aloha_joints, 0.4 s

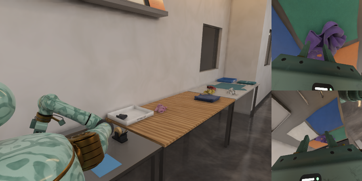R joints 74 48 -45 113 131 -123 33, 470 -194 284, 14 34 -93, -93 37 -1, 54. L joints 58 35 -49 94 108 -133 57, 507 229 99, 0 0 -100, 58 81 0, 43. Torso joints 324. Base. Camera -391 -15 706, 69 -69 -22, -70 -71 -1
[1.006, 0.615, -0.855, 1.647, 1.883, -2.329, 0.993, 0.39, 1.297, 0.838, -0.791, 1.970, 2.293, -2.145, 0.577, 0.49, 0.324, 0.000, 0.000, 0.000]

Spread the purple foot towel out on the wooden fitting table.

[0.905, 0.549, -0.793, 1.556, 1.696, -2.242, 0.846, 0.39, 1.299, 0.839, -0.791, 1.970, 2.295, -2.145, 0.577, 0.49, 0.323, 0.000, 0.000, 0.000]
